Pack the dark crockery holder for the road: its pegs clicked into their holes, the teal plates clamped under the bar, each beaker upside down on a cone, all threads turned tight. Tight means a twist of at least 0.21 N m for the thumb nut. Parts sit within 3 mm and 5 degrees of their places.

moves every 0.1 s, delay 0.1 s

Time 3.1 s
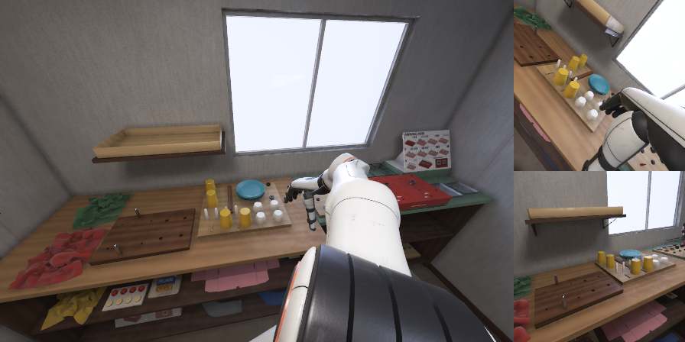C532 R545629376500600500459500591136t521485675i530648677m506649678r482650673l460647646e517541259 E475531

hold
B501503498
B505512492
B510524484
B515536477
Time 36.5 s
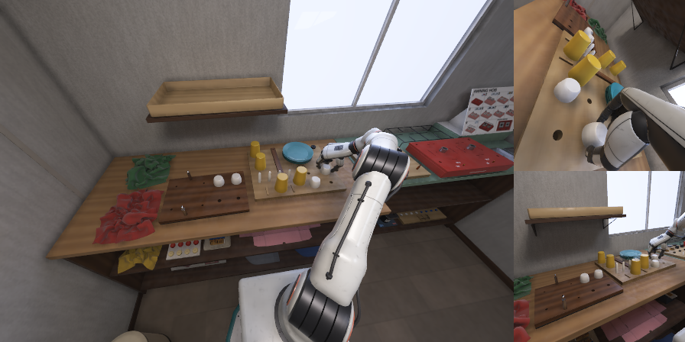C545 R603675427505598520407497538032t521528677i522601679m509562605r486557594l469556584e577577326 E492545

Rt502526494i503475493r500500496
Ri503477494m500500495r500500496l501501496
Rt502527494i503475493m500500495r500500496l501501497
Rr500500496l501501497
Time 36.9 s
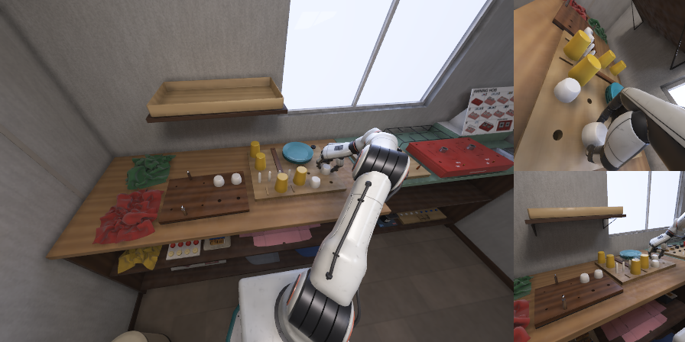C545 R603675427505598520407497538029t521530676i522600678m509562599r486557589l470557580e577577326 E492545

R499498499t502526494m500500496r500501496l500501497
R499492499m500500496r500501496l500500497
R499485499m500500496r499501496l500501497
R499482499m500500496r499501496l500501497
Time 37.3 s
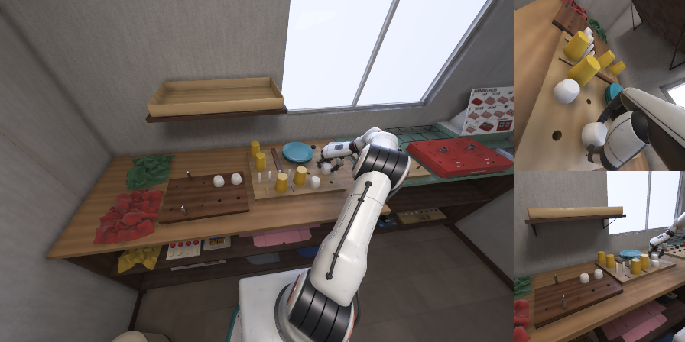C545 R603673427505598520407497537030t521530676i521599678m509562594r486558584l470558576e577577326 E492545

R496482498
R486477499500499500500m500502498r500502498l500501498
R474471498
R465469496500498500500
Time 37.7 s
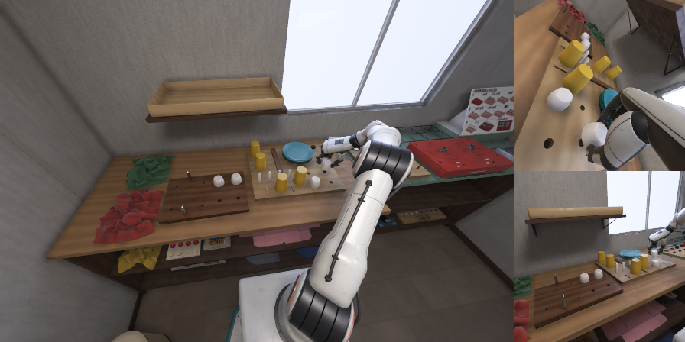C545 R598664427505598521407497537030t521530676i521599678m509563590r486559580l469559573e575573324 E492545

R459468495500497500500m500501499r499502499
R453470493500497500500
R451474490499496500500
R450479487499496501500
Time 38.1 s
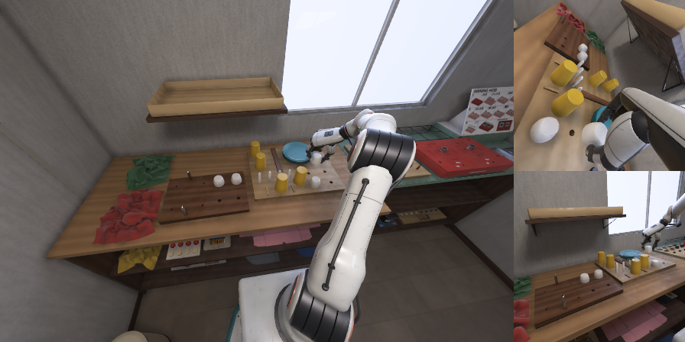C545 R580652425505598521406497533031t521530676i521599678m509564589r485561580l469560572e565561319 E492545

R451484486500496501500
R450489483500496501500
R450493482499496501500
R449496481499496501500
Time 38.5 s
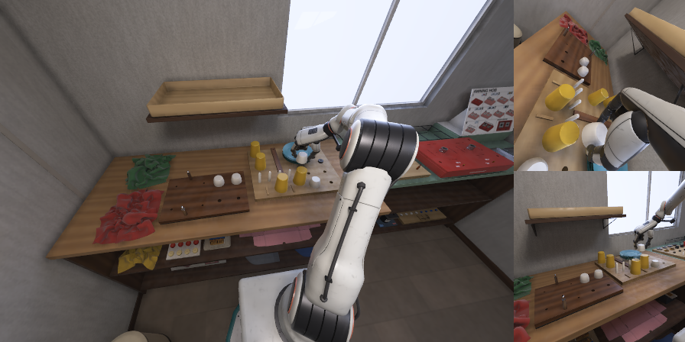C545 R559646419503598521404497528031t521530676i521599678m509564589r485561580l469560572e555552311 E492545

R450498480500496500500
R451500479500496501500
R451502479500496501500
R450503480499496501500
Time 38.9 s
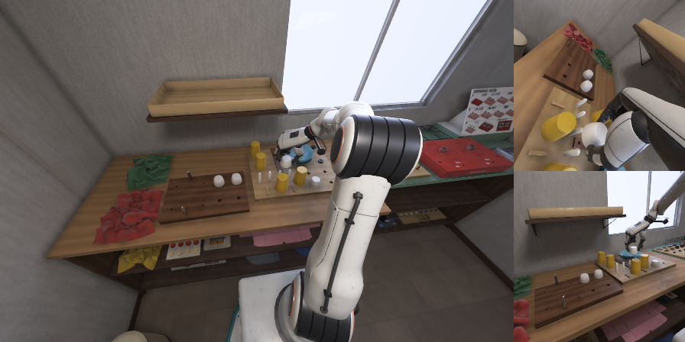C545 R537646411503598521403498522031t521530676i521599678m509564589r485561580l469560572e546545303 E492545

R449504479499496501500
R450505479500496501500
R451506480500497501500
R452506481500497501500
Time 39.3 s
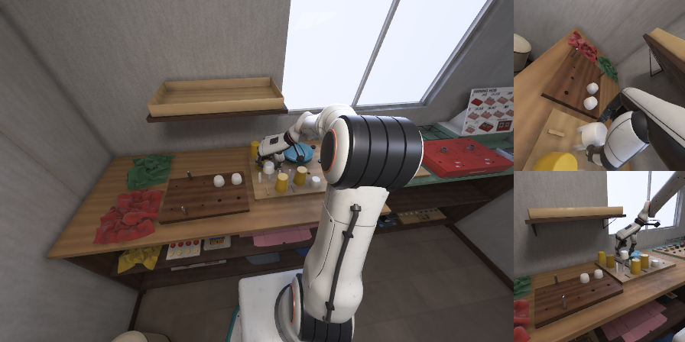C545 R514649403502598521401498517031t521530676i521599678m509564589r485561580l469560572e539542297 E492545

R452508480500497501500
R451509479501497501500
R451510479501497501500
R452512479500496501500
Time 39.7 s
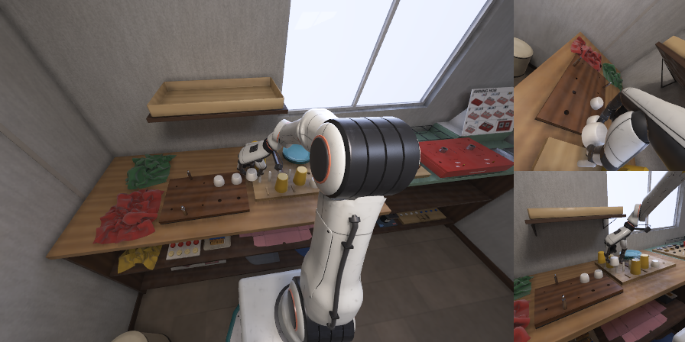C545 R493653395501598521401498513031t521530676i521599678m509564589r485561580l469560572e534540292 E492545

R452514479500496501500
R454515479500497502500
R456516477500497502500
R457519476501497501500
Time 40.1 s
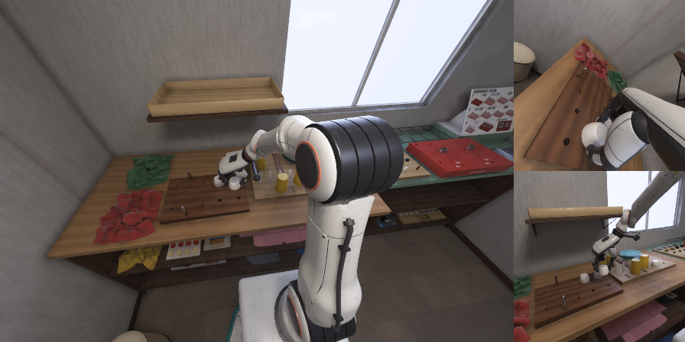C545 R472659386500598520400498508031t521530676i521599678m509564589r485561580l469560572e529540292 E492545

R460520477501497501500
R470517483500497502500
R481515488500498502500
R491508494
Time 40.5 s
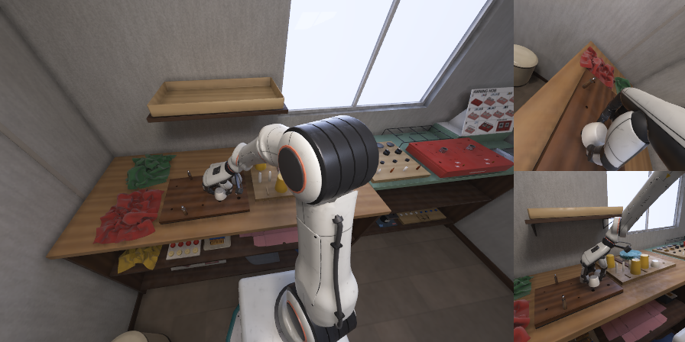C545 R457668378499598521400498504031t521530676i521599678m509564589r485561580l469560572e523541293 E492545

hold
hold
hold
hold
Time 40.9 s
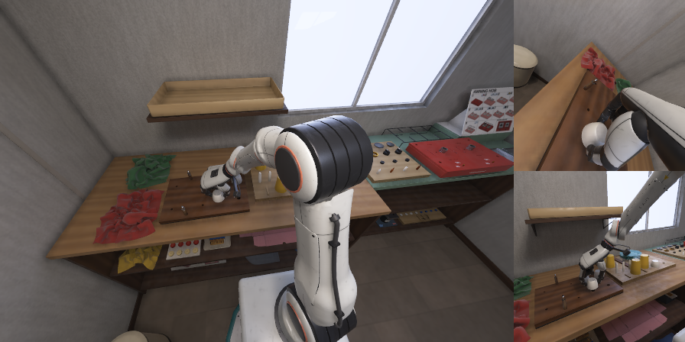C545 R455669377498598521400497504031t521530676i521599678m509564589r485561580l469560572e522541294 E492545

hold
R502500500
R503500500
hold
hold
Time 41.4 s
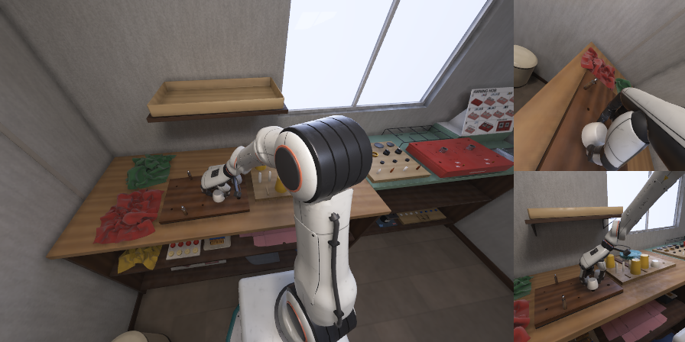C545 R456669377498598521400497504031t521530676i521599678m509564589r485561580l469560572e522542294 E492545

hold
R500500499
R500501499
R500503499
R501505499
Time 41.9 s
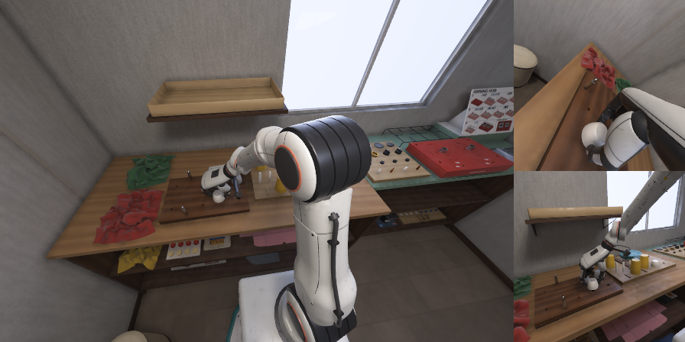C545 R455670377498598521400497504031t521530676i521599678m509564589r485561580l469560572e522542294 E492545

R501505499
R501505500
hold
hold
